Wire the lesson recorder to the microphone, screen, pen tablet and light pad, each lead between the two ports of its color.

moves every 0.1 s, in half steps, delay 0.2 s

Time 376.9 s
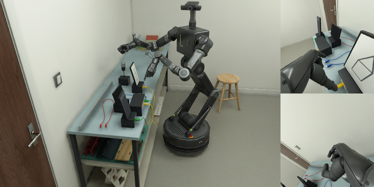C528 R449680794483526405401499517012t517527606i517567607m506543574r490540566l479539560e527700890 L503724742459591509522501597071t515512623i515395624m506456574r490460566l478461560e585710715

B541550519
B542552520
B542551520
B540550519
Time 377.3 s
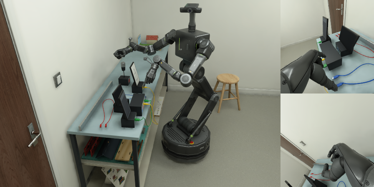C528 R443680758489526404401499511012t517527606i517567607m506543574r490540566l479539560e517700859 L500724709459591507517501599071t515512623i515395624m506456574r490460566l478461560e584710687

B537546518
B533541516
B529535513
B523527510
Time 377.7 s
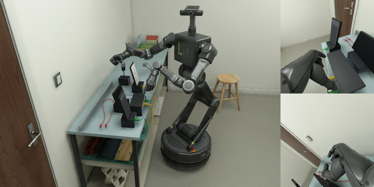C528 R441680723494526404400499506012t517527606i517567607m506543574r490540566l479539560e509700829 L500724677459591505512500599071t515512623i515395624m506456574r490460566l478461560e584710661

B516519508
B508510504
B503504501
B503503501
